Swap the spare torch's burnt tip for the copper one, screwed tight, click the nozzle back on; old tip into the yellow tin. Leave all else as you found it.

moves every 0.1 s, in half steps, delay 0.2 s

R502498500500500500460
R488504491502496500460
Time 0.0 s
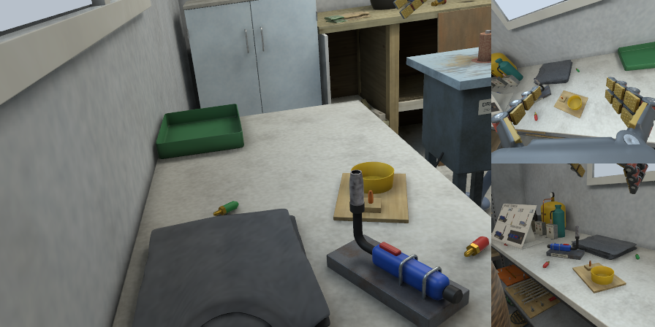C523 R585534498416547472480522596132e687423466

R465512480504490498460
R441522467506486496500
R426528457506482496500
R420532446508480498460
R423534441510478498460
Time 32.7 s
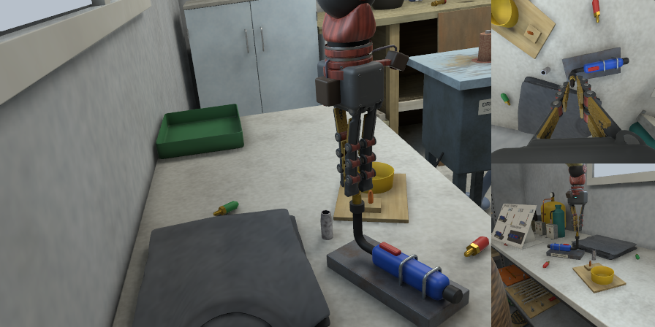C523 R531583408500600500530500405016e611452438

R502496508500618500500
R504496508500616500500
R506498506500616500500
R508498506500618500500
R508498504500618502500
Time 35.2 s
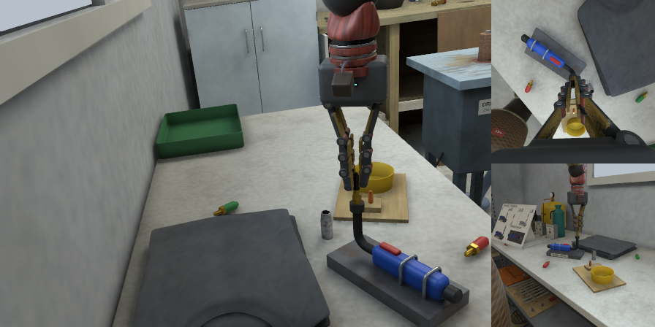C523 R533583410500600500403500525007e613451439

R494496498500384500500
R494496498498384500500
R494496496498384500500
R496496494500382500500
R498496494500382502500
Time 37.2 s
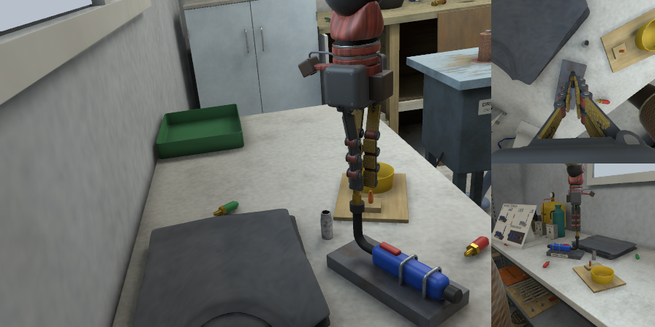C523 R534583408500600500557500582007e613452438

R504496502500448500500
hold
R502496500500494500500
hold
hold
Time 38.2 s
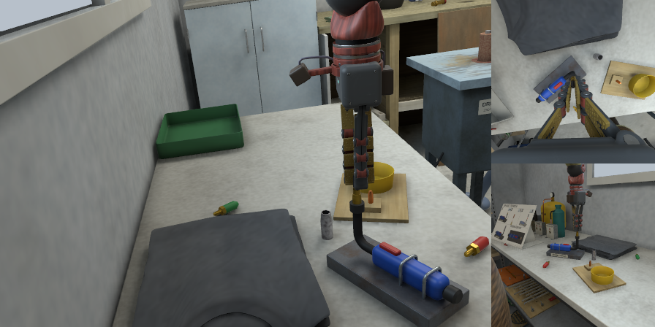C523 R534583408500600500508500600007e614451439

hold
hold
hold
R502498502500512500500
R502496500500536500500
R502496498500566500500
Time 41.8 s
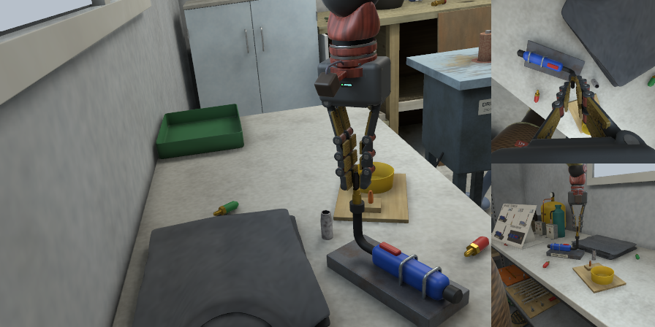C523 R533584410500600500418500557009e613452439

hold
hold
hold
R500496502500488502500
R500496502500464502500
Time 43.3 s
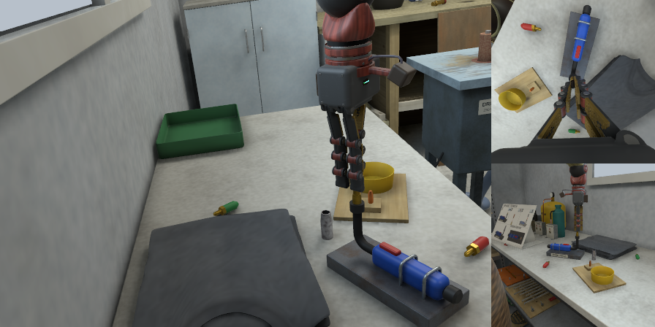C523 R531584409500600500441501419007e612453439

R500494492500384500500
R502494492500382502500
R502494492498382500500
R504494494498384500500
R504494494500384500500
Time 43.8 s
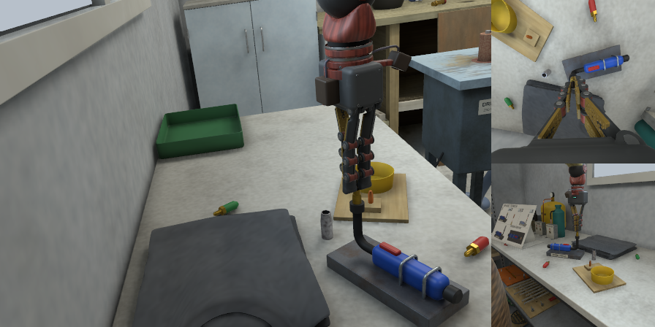C523 R531584408500600500545500410007e612453438

R506494496500382500500
R506494496500382500500
R508494498498384500500
R508494500498384500500
R508494502500384500500
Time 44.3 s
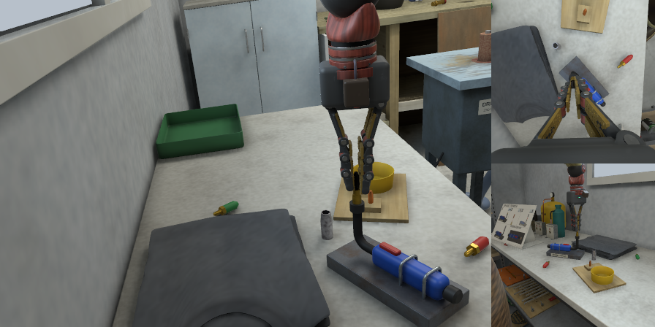C523 R532584407500600500599500487007e613453438

R506494502500382500500
R506494504500382500500
R506494504500396500500
R504494504500420500500
R504494502500448500500
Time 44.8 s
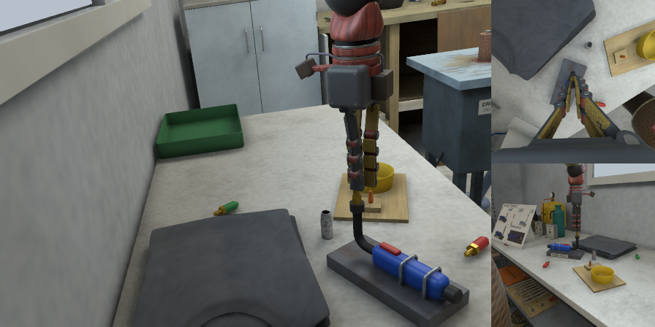C523 R534583408500600500557500582007e614452438

hold
R502494500500494500500
hold
hold
R502494500500502500510
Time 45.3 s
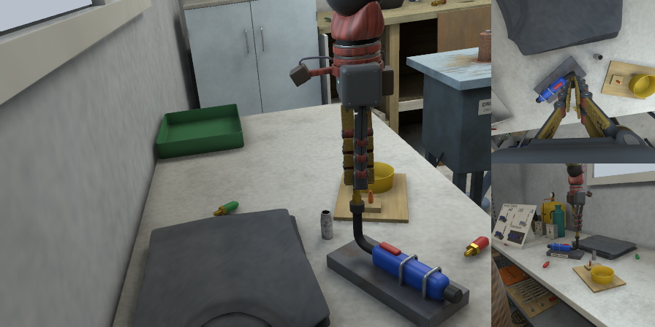C523 R534583408500600500508500600007e614452439

R502494500500502500509
R502494500500500500500
hold
hold
hold
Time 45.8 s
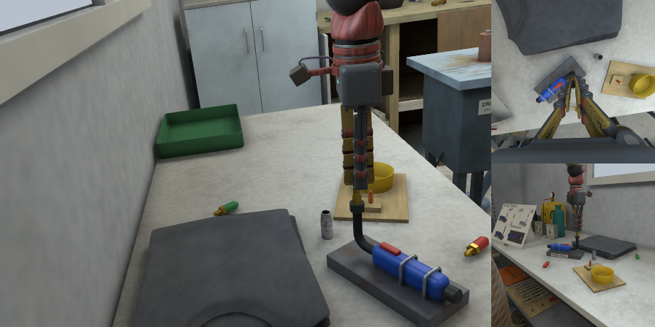C523 R534583408500600500509500600010e614452439

R502498502500514500500
R502498500500536500500
R502498498500566500500
R500498496500594500500
R498496496500610500500
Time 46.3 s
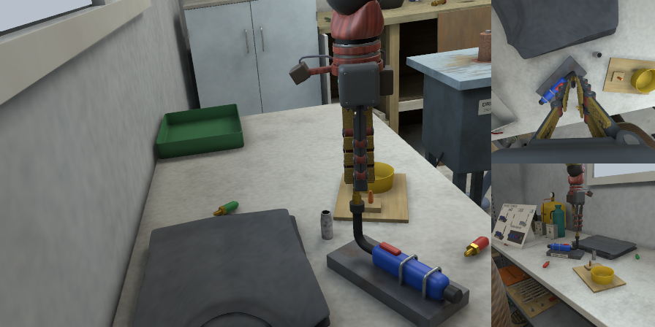C523 R534583408500600500521500598016e614452438

R498496498500616502500
R496496498500618502500
R496498500500618500500
R494498502500616500500
R496498502500616500500
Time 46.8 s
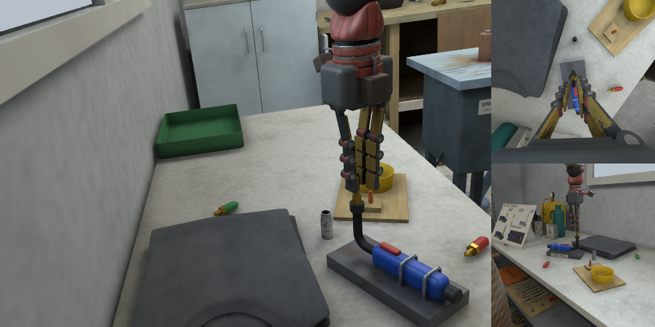C523 R533583407500600500593500536016e614452438

R496496504498616500500
R496496506498618500500
R498496506500618500500
R498498506500616500500
R498498506500616500500
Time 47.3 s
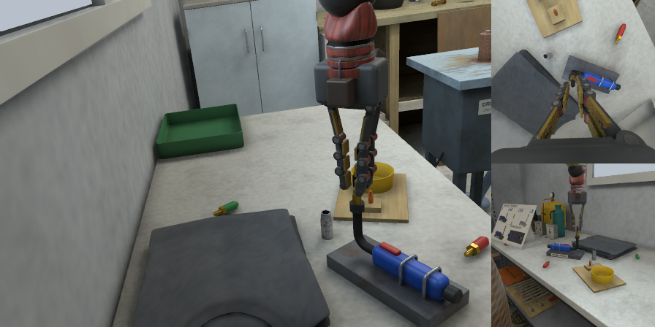C523 R531583407500600499575500434016e612453438

R500496508500618500500
R502496508500618500500
R504496508500616502500
R506498508500616500500
R506496506500616500500
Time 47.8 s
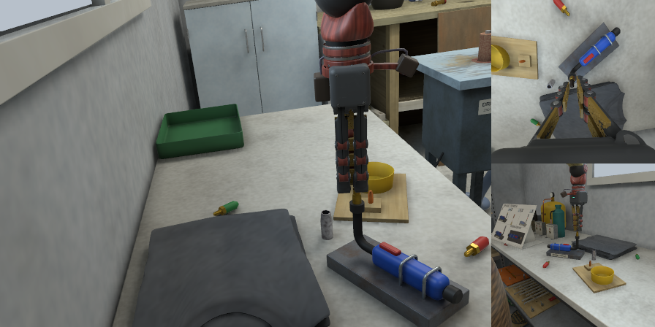C523 R531583408500600500476500403016e612453439

R508498506500618500500
R508498504500618500500
R508498504500616500500
R508496502500616500500
R508496500500604500500
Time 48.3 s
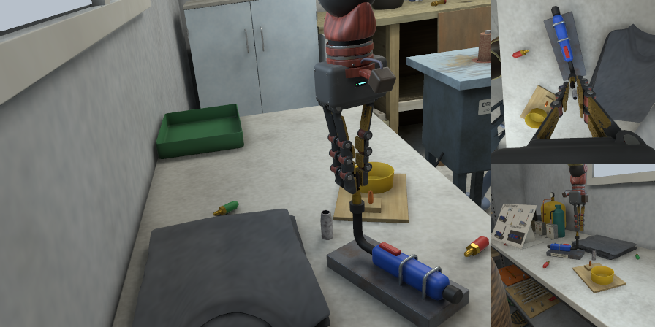C523 R532584410500600500403500476016e613453439

R506496500500582502500
R504496500500552502484
R502496500500522500500
hold
Re486498495
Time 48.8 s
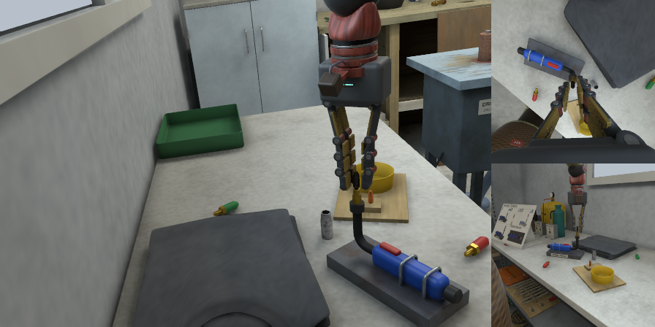C523 R533584410500600500417500556016e614452439

hold
hold
hold
hold
hold
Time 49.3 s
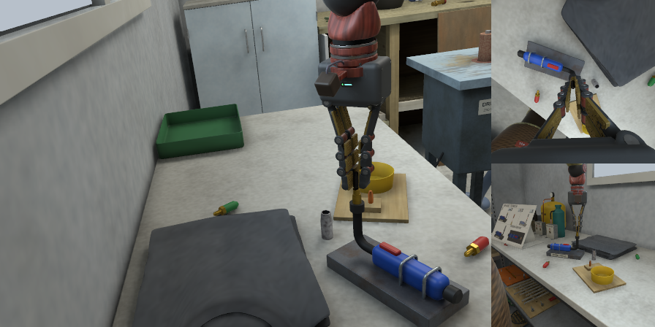C523 R533583409500600500418500557008e613451439

hold
hold
hold
R502496502500486500500
R500496504500464500500
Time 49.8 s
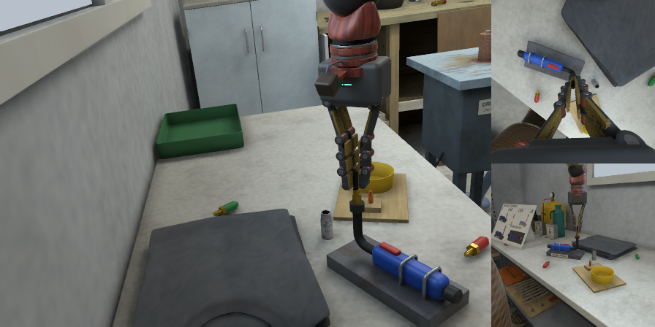C523 R533584409500600500418500557007e613451439

R498496504500434500500
R496496504500404500500
R494496504500388500500
R494496502500382500500
R494494500500382500500
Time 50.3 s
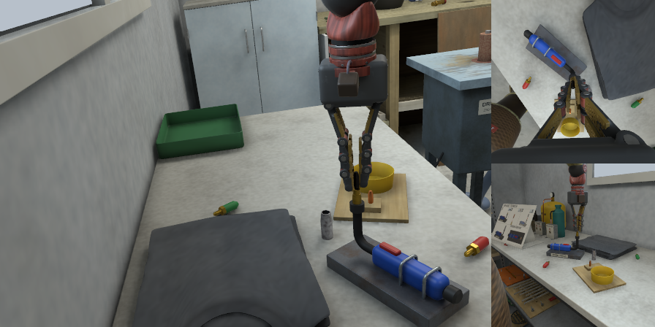C523 R533583410500600500401500514007e613452439

R494494498500382500500
R494494498500382500500
R494494496498380500500
R496494494498380500500
R498494494500382502500
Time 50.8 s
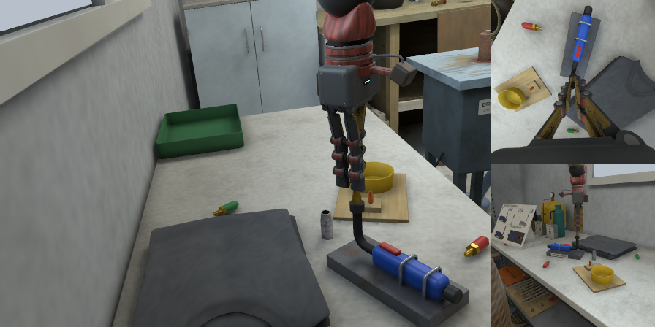C523 R532583409500600500442500418007e612453439

R498494494500382502500
R500494494500382500500
R502494494500382500500
R502492494500380500500
R504492494500380500500
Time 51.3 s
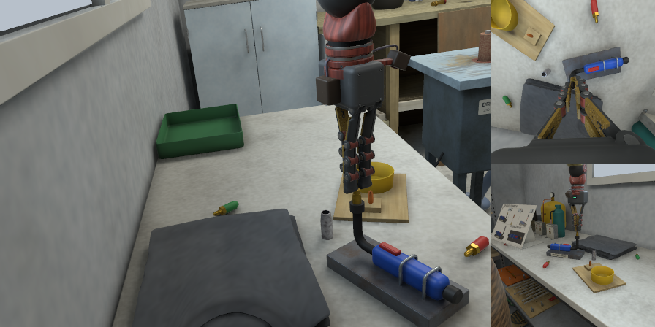C523 R532583408500600500547500412007e612453438

R506492496498382500500
R506492496498382500500
R508492498500380500500
R506492498500394500500
R506494500500418500500
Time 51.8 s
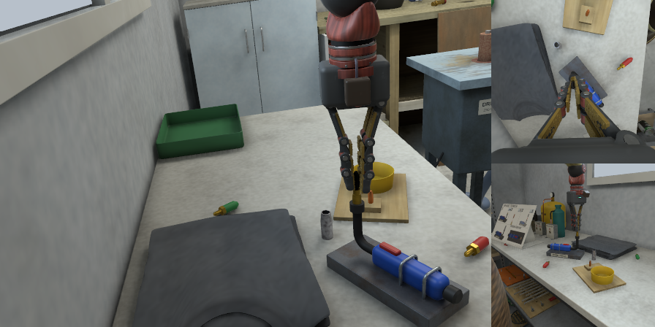C523 R533583407500600500600500503007e613452438

R506496500498448500500
R504496500498476500500
R504498502500494500500
hold
hold
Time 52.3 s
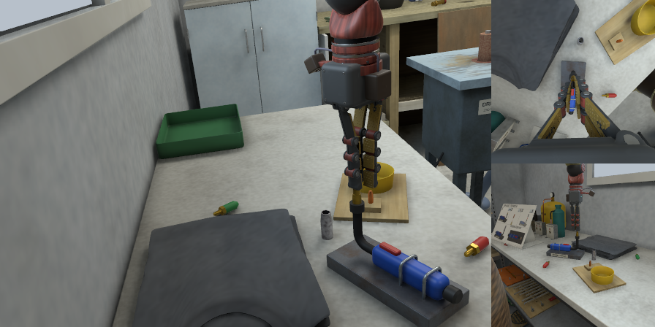C523 R534583407500600500578500563007e613452438

hold
hold
R502498504
Re488500497
hold
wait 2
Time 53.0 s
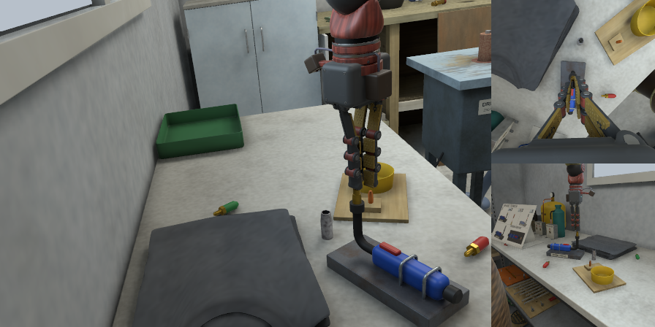C523 R534583407500600500578500563007e613451438

R507476512502500502500
R517460527506500506500
R536464554513498513500
R555484578519498517500
R562494591523498519500
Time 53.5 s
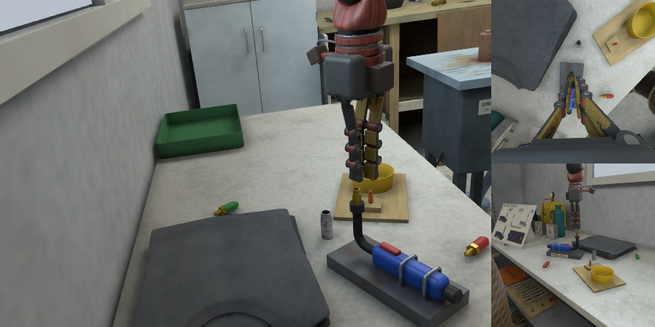C523 R535579410498600502578501563007e617447439

R562496593523498519500
R560502593525498519500
R560508593525498519500
R560520591527498519500
R558530587527498519500
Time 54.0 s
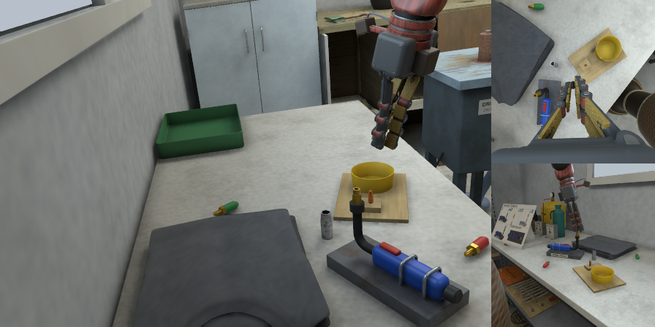C523 R550578433481596520576502565007e633437446

R553542578525498519500
R545546570521498519500
R534540554515500515500
R522528535512500511500
R511514519
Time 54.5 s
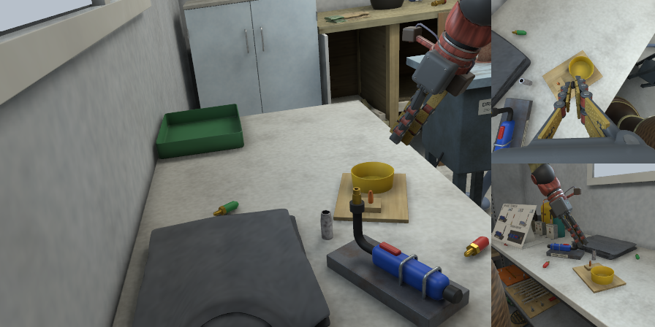C523 R565587454464585539575500567007e642440448

hold
hold
hold
R489508518496500496500
R474522535492500492500
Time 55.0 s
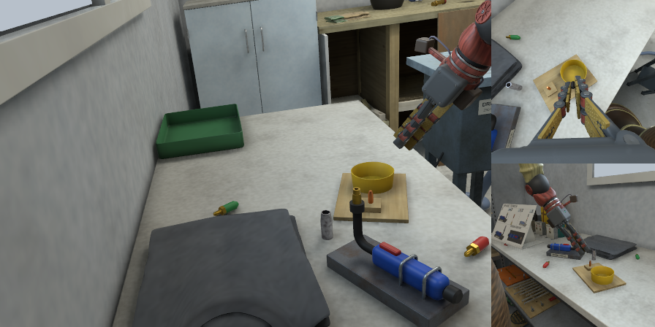C523 R568591459461581544575500567007e642444448

R458534550488500489500
R455540556487500487500
R462544548486500489500
R474546535488500491500
R487546519490500494500
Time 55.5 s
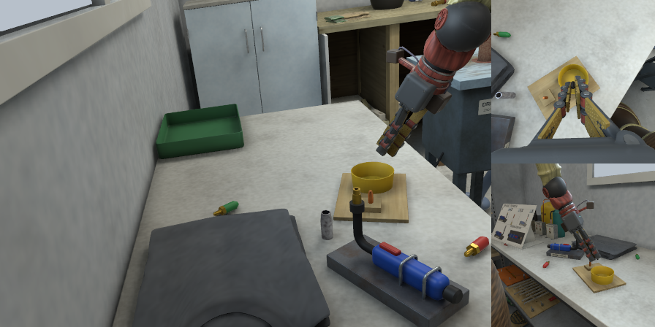C523 R560598468468587537575499566007e632447454

R496544510492500494500
R498540504494498496500
R498530502494498498500
R502516502
hold
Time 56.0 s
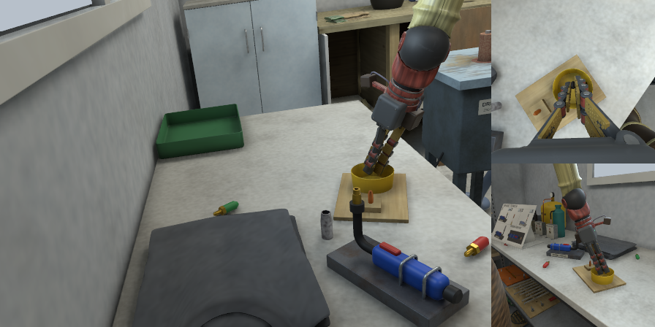C523 R555611474474592529575500567007e619454459

hold
hold
hold
hold
R502498498
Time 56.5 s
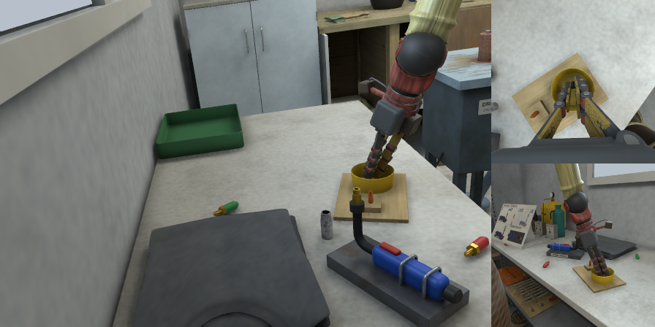C523 R555614474475593528574500567007e618455459

hold
R502496498
hold
hold
hold
R502498500500500500510
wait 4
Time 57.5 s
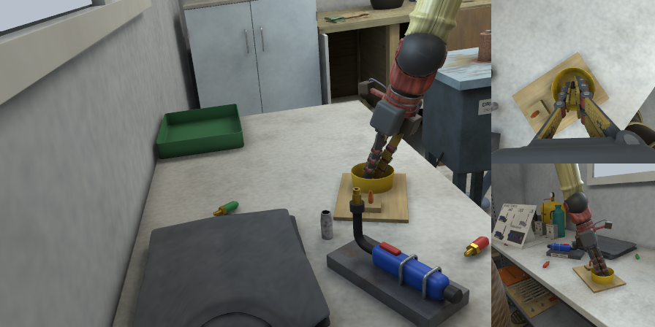C523 R555614474475593528574500567007e618456459

hold
hold
hold
hold
hold
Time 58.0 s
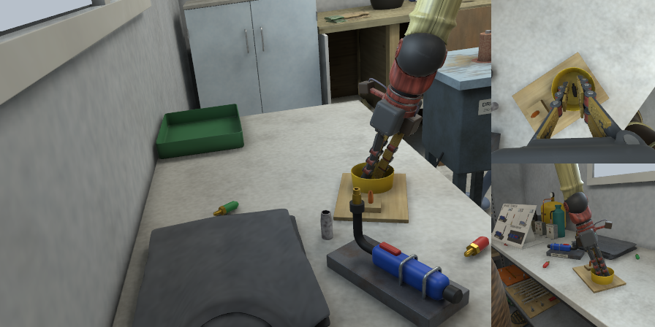C523 R555614474475593528574500567017e618456459

R502478500496492496500
R504458498494484490500
R502444498493480488500
R502444498491478486508
R499454484491474484500
R494476462489472481500
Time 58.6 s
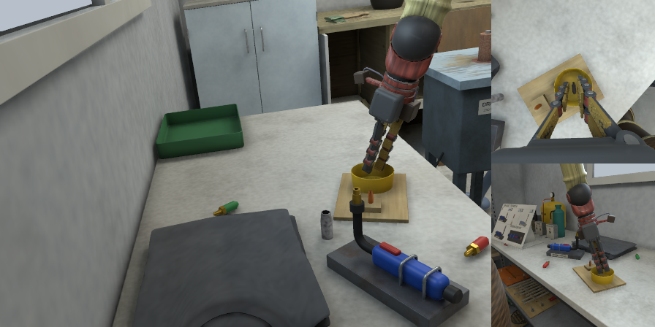C523 R555607473478595522568499574017e617448461

R489494441489470479500
R485504431489470481500
R487506429487470481500
R489506433487472483500
R490504446489476487500
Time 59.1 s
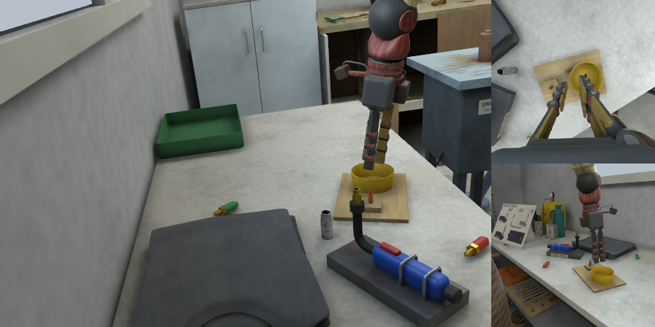C523 R552602462490599509546497589025e612442460

R494502460492482490500
R497500476496490494500
R500498490
hold
hold
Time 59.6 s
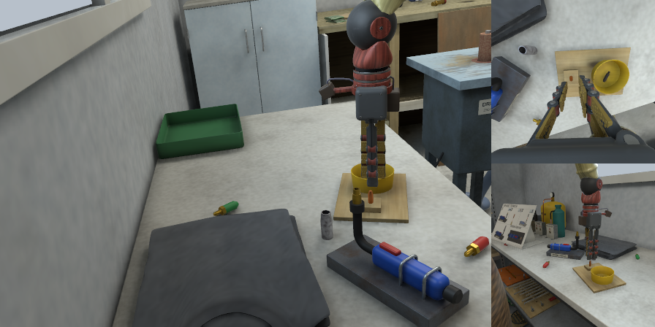C523 R549604450500600501529499596025e608447456

hold
R502500500498500500494
R502512498
R502524498
R502532498
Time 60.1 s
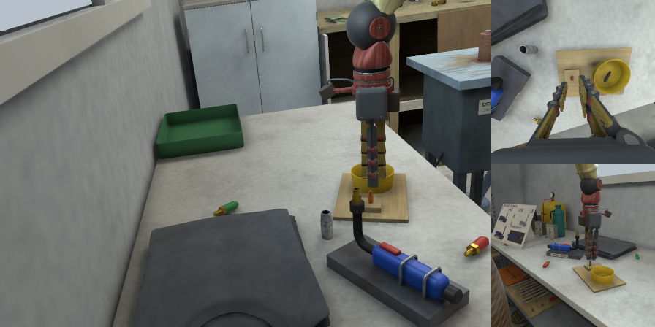C523 R549604450500600500529500596025e607447457

R504532498
R504528498
R504522498
R504510498
hold
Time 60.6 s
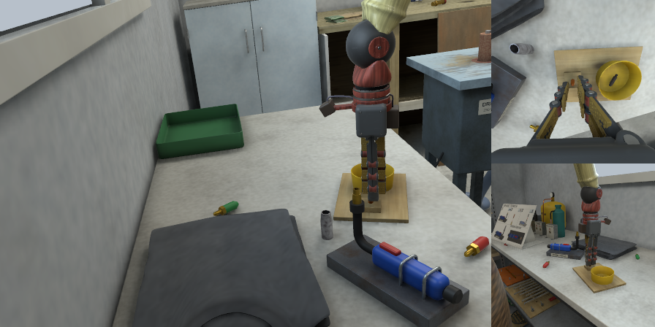C523 R549612449501600500529500596019e603453456

hold
R502496500500500502481
hold
hold
hold
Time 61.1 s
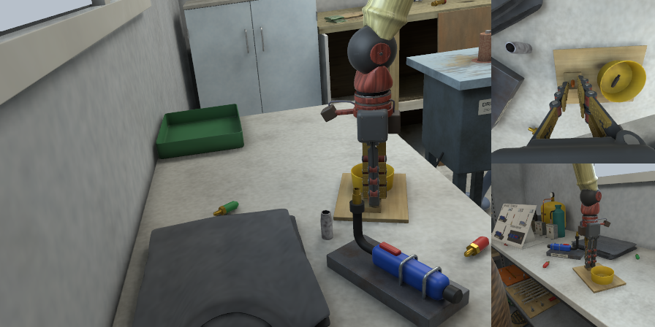C523 R550614449500600500529500596019e602454456

hold
hold
hold
hold
hold
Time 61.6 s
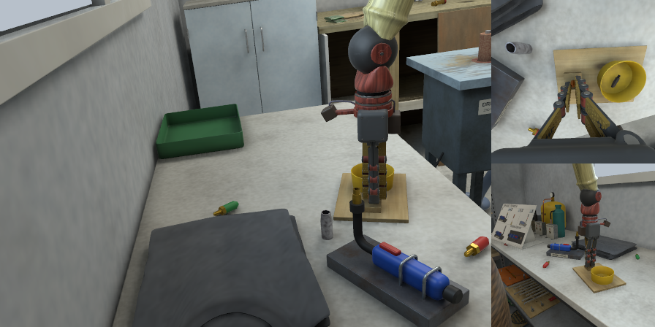C523 R550614449500600500529500596008e602453456

hold
hold
hold
R502480500
R502462500
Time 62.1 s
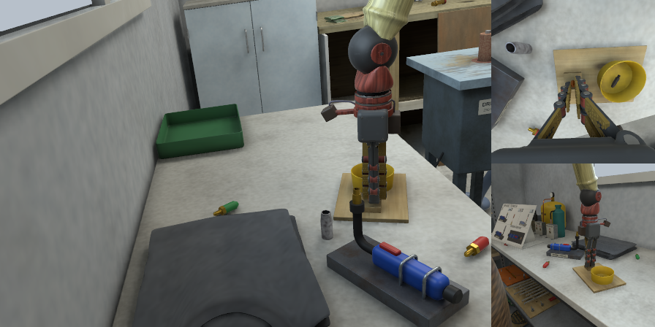C523 R550614449500600500529500596007e602453456

R502452500
R504458500
R502474500
R500490500
hold
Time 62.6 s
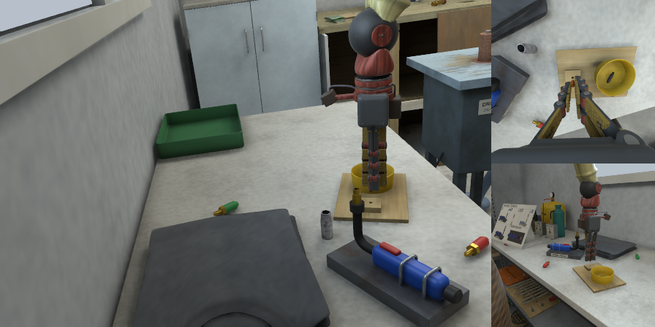C523 R550606449499600500529501596007e607448456

hold
R500474492500496500500
R499450484500494500500
R495428476500492500500
R493418472500490498500
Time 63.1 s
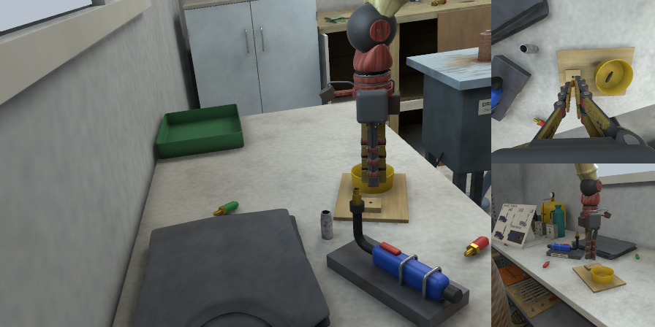C523 R549603448500600500528500596007e608447456

R490408466500488500500
R488406461500486500500
R484412449500486498500
R479424435500486498500
R473450421500486500500
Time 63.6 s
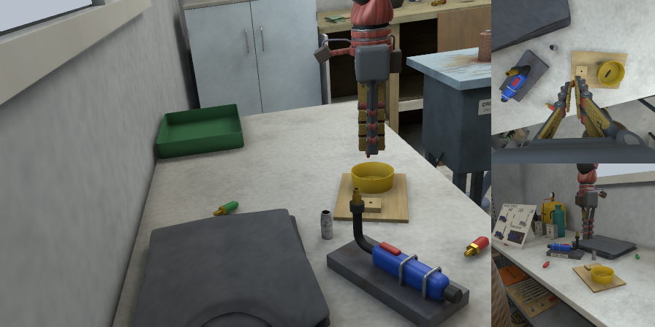C523 R547582440499600500518500598007e619437454

R470470411500486500500
R472486409500486500500
R474496415498488500500
R479512433498492502500
R486522455498494502500
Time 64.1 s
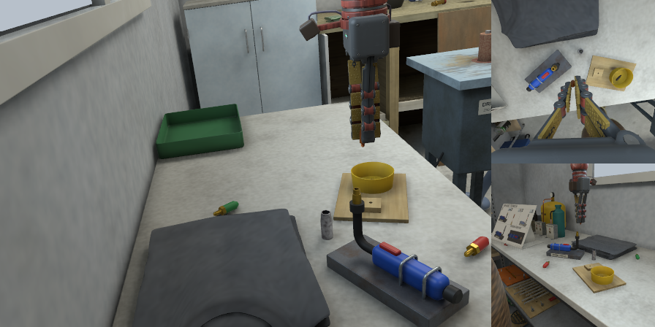C523 R539570419500600501505499600007e620438445

R495526480
R500520496
R502510502
hold
hold
